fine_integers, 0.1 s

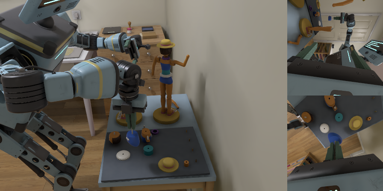R 497 -313 197, 0 1 -100, 98 -20 0, 5. L 442 270 242, -12 -99 -6, -22 -4 97, 110. Base. Camera 595 -1066 741, -6 87 -49, 100 4 -5
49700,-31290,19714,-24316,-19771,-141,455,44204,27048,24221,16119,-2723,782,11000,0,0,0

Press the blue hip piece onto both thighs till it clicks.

49292,-28726,24314,-24827,-19129,-144,422,44200,27059,24263,16119,-2726,789,11000,-4,-1,0
